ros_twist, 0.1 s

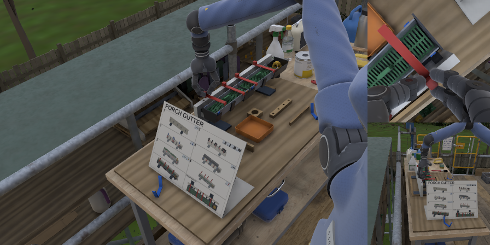R 479 -926 202, 0 1 -100, 100 9 0, 6, tips 0 -16 175, 15 11 177, -15 14 178. Base. Camera 348 389 1050, 15 -78 -61, -99 -9 -13

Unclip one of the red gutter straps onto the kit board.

twist: {linear: {x: -0.205, y: -0.012, z: 0.025}, angular: {x: 0.00, y: 0.00, z: 0.00}}
gripper: {position: 0.000}
thumb: {thumb_x: 0.000, thumb_y: 0.000, thumb_z: 0.000}
index: {index_x: 0.000, index_y: 0.000, index_z: 0.000}
middle: {middle_x: 0.000, middle_y: 0.000, middle_z: 0.000}
cmd_vel: {linear: {x: 0.000, y: 0.000}, angular: {z: 0.00}}
